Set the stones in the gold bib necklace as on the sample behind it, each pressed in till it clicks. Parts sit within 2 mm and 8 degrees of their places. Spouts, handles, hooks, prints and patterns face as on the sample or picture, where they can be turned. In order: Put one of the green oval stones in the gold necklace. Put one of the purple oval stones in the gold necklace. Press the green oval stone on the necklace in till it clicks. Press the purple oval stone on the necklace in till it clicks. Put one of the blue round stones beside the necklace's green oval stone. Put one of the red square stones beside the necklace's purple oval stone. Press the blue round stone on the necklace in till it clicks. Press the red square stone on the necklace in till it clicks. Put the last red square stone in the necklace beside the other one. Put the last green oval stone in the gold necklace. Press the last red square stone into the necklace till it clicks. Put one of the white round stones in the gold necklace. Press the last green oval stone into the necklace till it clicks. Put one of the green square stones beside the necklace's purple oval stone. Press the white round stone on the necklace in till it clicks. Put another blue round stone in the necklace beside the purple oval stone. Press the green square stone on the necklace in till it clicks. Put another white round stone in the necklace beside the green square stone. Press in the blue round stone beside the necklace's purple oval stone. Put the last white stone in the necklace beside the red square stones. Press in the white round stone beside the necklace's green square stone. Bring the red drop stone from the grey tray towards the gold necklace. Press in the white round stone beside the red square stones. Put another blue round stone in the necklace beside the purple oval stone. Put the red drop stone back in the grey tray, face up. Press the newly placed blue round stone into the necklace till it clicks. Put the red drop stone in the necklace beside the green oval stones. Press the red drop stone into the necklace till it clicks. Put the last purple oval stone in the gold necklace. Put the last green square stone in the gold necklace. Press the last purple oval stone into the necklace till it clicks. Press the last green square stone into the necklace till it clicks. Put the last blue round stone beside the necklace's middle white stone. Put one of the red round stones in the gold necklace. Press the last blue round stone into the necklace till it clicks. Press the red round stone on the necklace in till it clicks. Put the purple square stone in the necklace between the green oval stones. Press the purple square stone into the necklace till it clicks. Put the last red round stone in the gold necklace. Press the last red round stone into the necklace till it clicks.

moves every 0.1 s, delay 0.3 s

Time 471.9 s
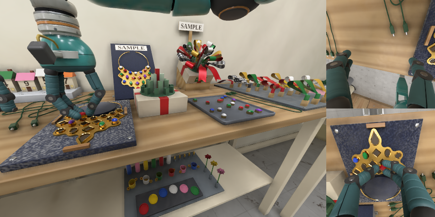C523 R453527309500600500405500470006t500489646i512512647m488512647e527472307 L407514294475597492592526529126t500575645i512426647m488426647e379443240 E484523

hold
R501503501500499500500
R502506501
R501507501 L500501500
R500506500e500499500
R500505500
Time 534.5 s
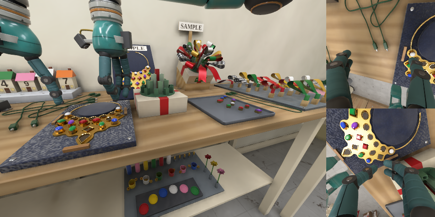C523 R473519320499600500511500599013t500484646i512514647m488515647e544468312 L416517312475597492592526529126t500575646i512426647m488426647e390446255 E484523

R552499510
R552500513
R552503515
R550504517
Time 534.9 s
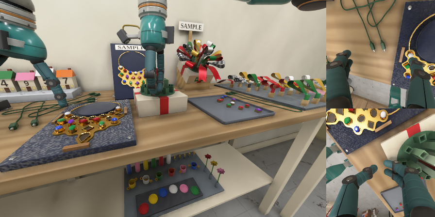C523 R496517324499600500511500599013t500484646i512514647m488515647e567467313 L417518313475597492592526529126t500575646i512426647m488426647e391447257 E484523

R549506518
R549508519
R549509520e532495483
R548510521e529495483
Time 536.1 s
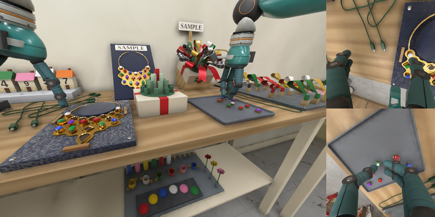C523 R558528348500600500511500599013t500484646i512514647m488515647e610465295 L417518313475597492592526529126t500575646i512426647m488426647e391447257 E484523

hold
R500501500
hold
hold
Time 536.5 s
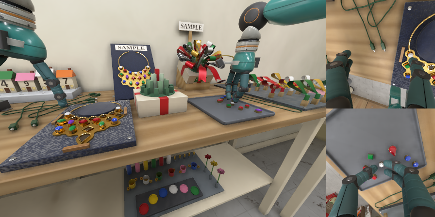C523 R563531350500600500511500599013t500484646i512514647m488515647e612466294 L417518313475597492592526529126t500575646i512426647m488426647e391447257 E484523

hold
R499504499t500496500i500505500m500504500
R499507498
R500508498i500504500
R500507499
R500506500
R500504500
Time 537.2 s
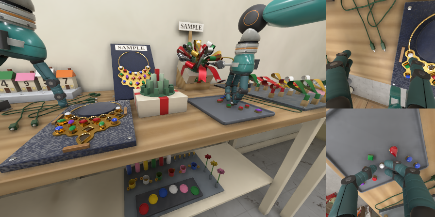C523 R563533350500600500511500599019t500482646i512517647m488517647e612467294 L417518313475597492592526529126t500575646i512426647m488426647e391447257 E484523

R500502500
hold
Rt500499500
hold
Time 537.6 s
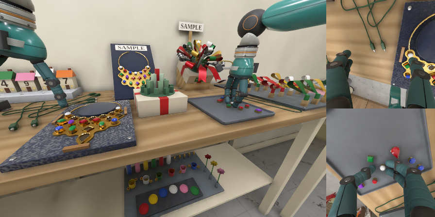C523 R563535349500600500511500599021t500481646i512519647m488519647e612468294 L417518313475597492592526529126t500575646i512426647m488426647e391447257 E484523

Rt500505500i500496500m500495500 L500501500
Ri500495500 L499503501
R501501500i500495500m500494500 L499505502
Rt500506500i500495500m500494500 L500507502
Rt500505500i500495500m500494500 L500509501
Rt500505500i500495500m500494500 L500509500
Rt500506500i500495500m500494500 L499508500
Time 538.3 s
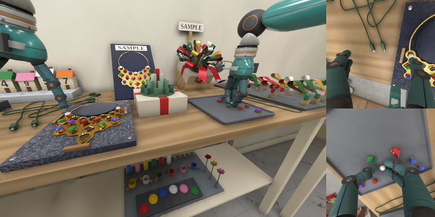C523 R563535349500600500511500599014t500484646i512516647m488515647e612468294 L417519313475597492592526529126t500575646i512426647m488426647e391448257 E484523

Rt500501500i500494500m500499500 L500506500
Rt500503498i500498499m500497498 L500504500
Rt500504498m500496498 L499504500t500500499
Rt500504498
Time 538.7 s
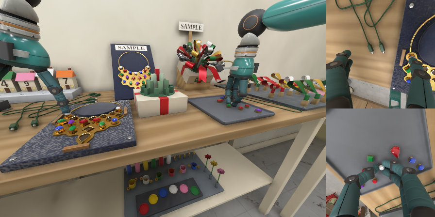C523 R563535349500600500511500599005t500488646i512511647m488510647e612468294 L417523313475597492592526529126t500575646i512426647m488426647e391450258 E484523

hold
R500501501
R500499501 L499504500
R500492500 L498514499t500500501
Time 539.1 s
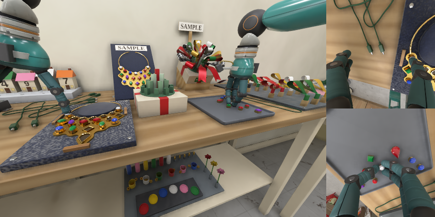C523 R563535349500600500511500599004t500489646i512509647m488509647e612468294 L417523313476597493592525529126t500575645i512426647m488426647e391450257 E484523

R496484499500501500500 L497523498
R483479494500504500500 L496523498t500499501
R468479490500506500500e491493508 L497520498
R458482487499508500500e486495512 L499511499t500499501
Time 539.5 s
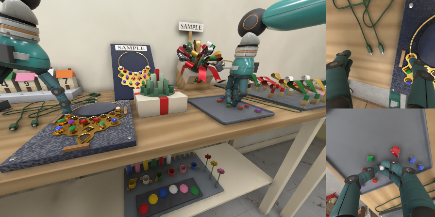C523 R563534349500600500511500599003t500489646i512510647m488509647e612467294 L416524314477597494593524529126t500576645i512426647m488426647e390451257 E484523

R453486485499509500500e481499515 L500501499e510495508
R452487484500510500500e478501516 L499487496
R452487483500510500500e475500516 L498475493t500499501
R452489481500509500500 L493473488
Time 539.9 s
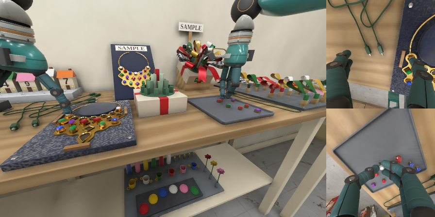C523 R551525345500600500519500598003t500489646i512510647m488509647e608465297 L416525314481598495594519530126t500576645i512426647m488426647e388451256 E484523

R452489481500509501500 L488478484
R452494481499509501500 L484491479
R451494483499509500500 L483497479t500500499
R451496483500509500500 L487500484
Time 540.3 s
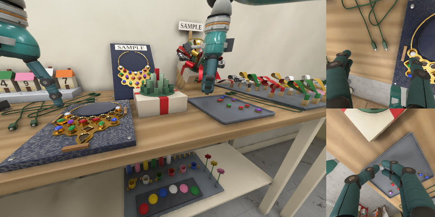C523 R530520337500600501533499594003t500489646i512510647m488509647e597465304 L415516310476597493592525530126t500575646i512426647m488426647e388446253 E484523

R451498484500509500500 L492500489
R451500485500509500500e456500510 Lt500501500
R450501486500508501500e455499508 L499501499
R449504488500508501500
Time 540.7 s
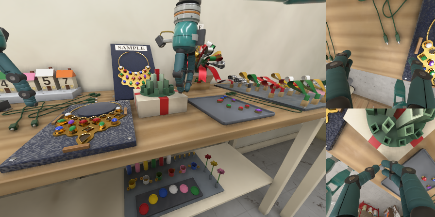C523 R509517329500600500546500589003t500489646i512510647m488509647e582467310 L408514302475597493592526529126t500574646i512426647m488426647e383444246 E484523

R450507490500508500500
R450508490500508500500
R450510491500508501500
R452512491500508501500
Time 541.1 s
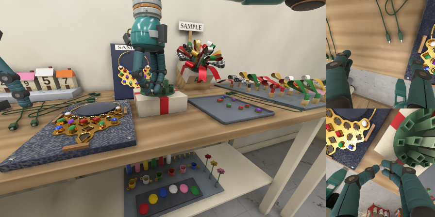C523 R490517323500600500555500583003t500489646i512510647m488509647e561467314 L407514301475597492592526529126t500575645i512426647m488426647e381444244 E484523

R455512492500508500500
R462513493500506500500
R470512495501505501500e472502490
R482510497501503501500
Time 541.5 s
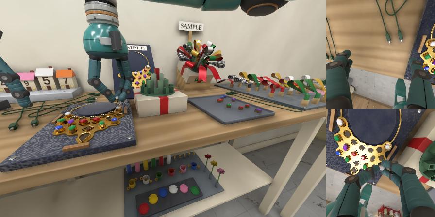C523 R468521319500600500565500576003t500489646i512510647m488509647e540469312 L408514301475597492592526529126t500575646i512426647m488426647e382444244 E484523

R491507498500502500500
R497506499
hold
R501501500
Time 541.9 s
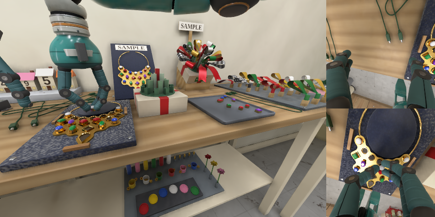C523 R453526316500600500572500570003t500489646i512510647m488509647e527471307 L408514301475597492592526529126t500575646i512426647m488426647e382444244 E484523

hold
hold
hold
R500503500
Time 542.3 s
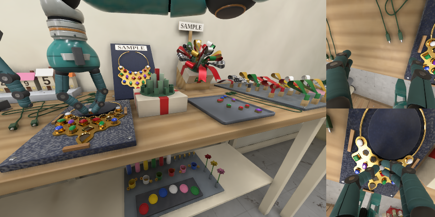C523 R452528316501600500573500569003t500489646i512510647m488509647e526472307 L408514301475597492592526529126t500575646i512426647m488426647e382444244 E484523

R500506499
R500507499
R500506499
R500504500
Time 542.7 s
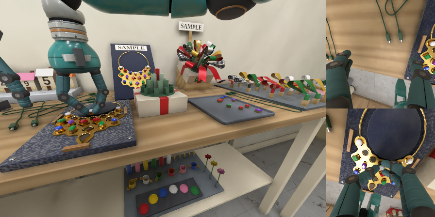C523 R452529316500600500573500569003t500489646i512510647m488509647e526472307 L408514301475597492592526529126t500575646i512426647m488426647e382444244 E484523

R500502500
hold
hold
Rt500501500i500499500m500498500
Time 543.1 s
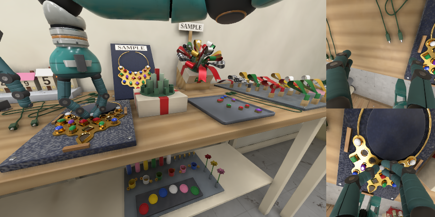C523 R452531315500600500573500569003t500489646i512510647m488509647e526473307 L408514301475597492592526529126t500575646i512426647m488426647e382444244 E484523

Rt500499500i500500501m500499500
Rt500498500i500502500m500502500
Rt500497500i500503500m500504500
Rt500496500i500505500m500506500
Rm500506500
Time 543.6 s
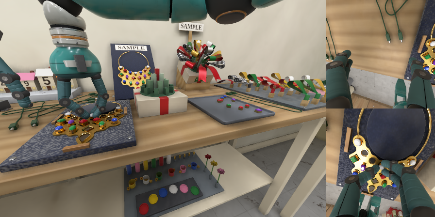C523 R452531315500600500573500569003t500489646i512510647m488509647e526473307 L408514301475597492592526529126t500575646i512426647m488426647e382444244 E484523

Rm500503500
hold
R500496501
R502488501
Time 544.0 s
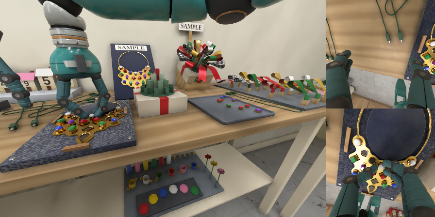C523 R452531315500600500573500569010t500485646i512513647m488513647e526473307 L408514301475597492592526529126t500575646i512426647m488426647e382444244 E484523

R514481503500502500500 L504500501
R531480506500506500500 L511500503
R544482509500509500500e544491514 L521500507
R550484510500509500500e550491512 L533500511
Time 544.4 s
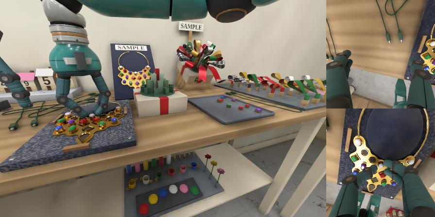C523 R452529316500600500573500569013t500484646i512514647m488515647e527472307 L408514301475597492592526529126t500575646i512426647m488426647e382444244 E484523

R552486510500510500500 L540500512
R553488510499510500500 L541501513
R553490511499510500500 L537504512
R552493514500509499500 L530507509e521502519
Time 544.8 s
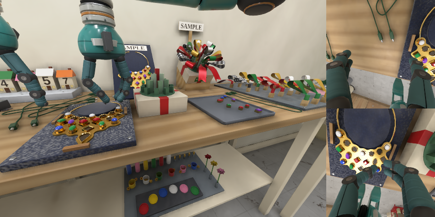C523 R469520319500600501580500560013t500484646i512514647m488515647e544469312 L416514303475597492592526529126t500575646i512426647m488426647e386444250 E484523

R551496517500508499500 L520508506
R550499520499508500500 L511507503
R549502523499507500500e541496491 L504506501
R547505525500506499500 L501504501
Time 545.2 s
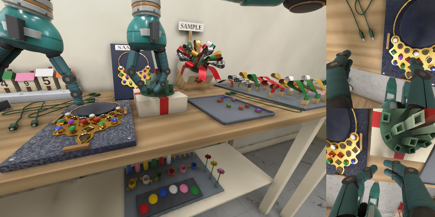C523 R492516324500600500588500548013t500484646i512514647m488515647e566467313 L432516308475596492592526529126t500575646i512426647m488426647e396445261 E484523

R547507526500505499500
R546510527500505500500
R546512527500505500500
R546514527501505500500
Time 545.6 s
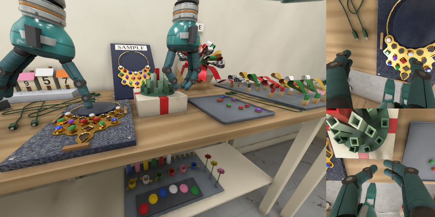C523 R514517334500600500592500538013t500484646i512514647m488515647e584466310 L435518309475597492592526529126t500575646i512426647m488426647e398446263 E484523

R545515527501505500500
R543515526500505499500e515500491
R538514524500505499500
R532514519500504500500
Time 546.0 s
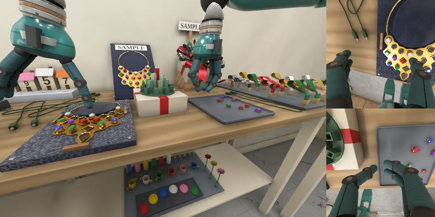C523 R534521346500600500595500531013t500484646i512514647m488515647e596467305 L435518310475597492592526529126t500575646i512426647m488426647e398446263 E484523

R522513513500503500500
R513510508
R506507504
hold
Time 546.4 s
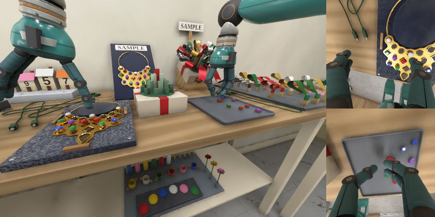C523 R551528356500600499597500524013t500484646i512514647m488515647e601468302 L435518310475597492592526529126t500575646i512426647m488426647e398446263 E484523

R500501500
hold
hold
hold
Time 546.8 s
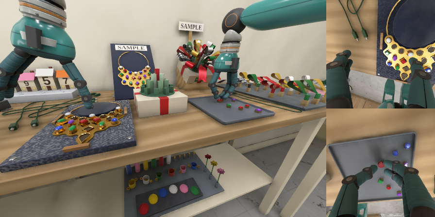C523 R554531359500600499597500523013t500484646i512514647m488515647e602470301 L435518310475597492592526529126t500575646i512426647m488426647e398446263 E484523

R499501500t500493500i500508500m500507500
R498502500t500492500m500508500
R498504500i500507500
R499505500
R500506500
R500507500
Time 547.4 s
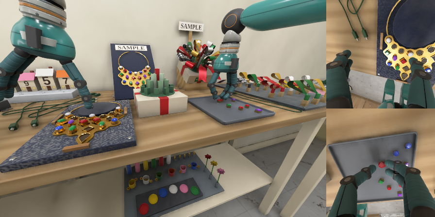C523 R554532359500600500597500523020t500481646i512518647m488518647e602470301 L435518310475597492592526529126t500575646i512426647m488426647e398446263 E484523

R500506500
R500504500
hold
R500502500m500501500
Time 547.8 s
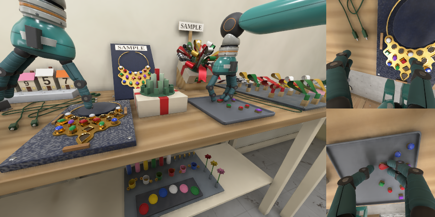C523 R554534359500600499597500523029t500476646i512522647m488523647e601471301 L435518310475597492592526529126t500575646i512426647m488426647e398446263 E484523

hold
Ri500501500
Rt500505500i500495500m500495500
R500501500t500506500 L498502502
Ri500495500m500494500 L497504504
Rt500506500i500494500m500494500 L498507503
Rt500506500i500495500m500494500 L500509501
